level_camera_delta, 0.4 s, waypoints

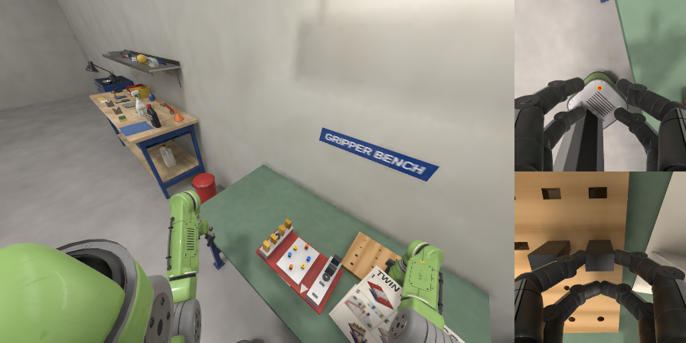R 550 825 254, 0 100 0, -70 0 -71, 23, tips 19 -20 145, 18 19 146, -18 5 141, -18 -5 141. L -234 690 360, 0 100 0, 90 0 44, 33, tips 18 24 147, 18 -25 147, -18 -25 147, -18 25 146. Base. Camera 899, 0 64 77, 100 0 0

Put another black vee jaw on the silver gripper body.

R500485500500501500486t500531485i500459476m500476485r500524485 L500500500500500501499t500502499i500500500m500501500r500499500 B500500500
